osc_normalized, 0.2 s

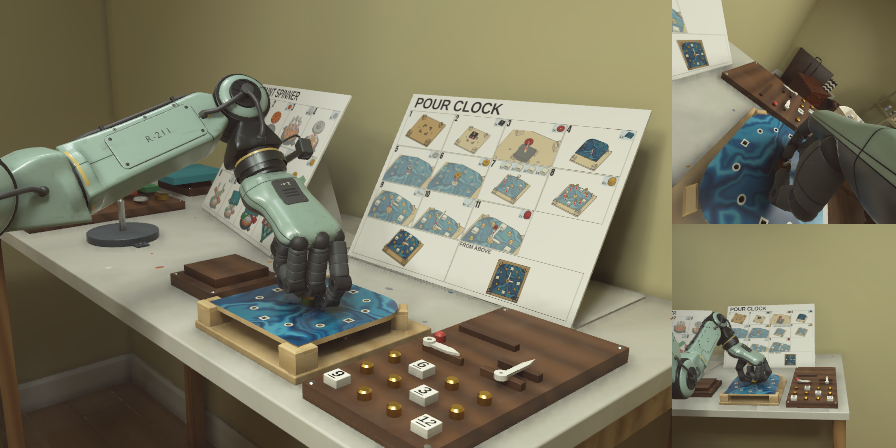R 612 109 857, 0 0 -100, 37 -93 0, 9, tips 23 36 128, 24 75 131, 8 53 76, -13 51 68. Camera 397 -686 1164, 29 93 -24, 95 -30 0

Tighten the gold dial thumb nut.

[0.004, -0.005, -0.001, -0.002, 0.002, 0.469, 0.81, 0.002, -0.008, 0.000, -0.001, 0.007, 0.001, 0.000, 0.000, 0.000, 0.000, 0.000, 0.000]
